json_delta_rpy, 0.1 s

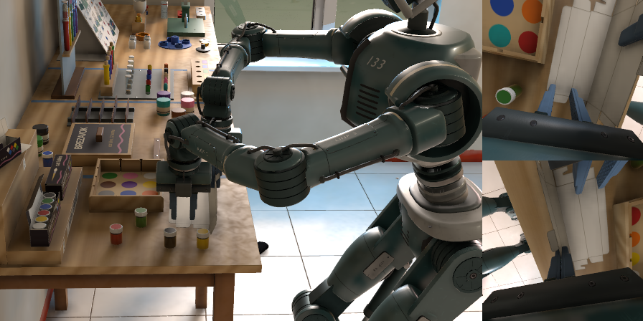R 419 -81 47, 0 8 -100, 100 -4 0, 0. L 493 20 22, 0 -21 -98, -100 4 -1, 28. Base. Camera 536 1478 780, -10 -91 -40, -99 9 4

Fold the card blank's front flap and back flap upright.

{"right": {"position": {"x": -5.2, "y": 0.2, "z": -6.0}, "rotation": {"roll": 0.2, "pitch": 0.1, "yaw": 0.0}}, "left": {"position": {"x": -0.9, "y": -3.3, "z": 8.7}, "rotation": {"roll": 0.2, "pitch": 0.0, "yaw": 0.0}, "grip": 0.42}}
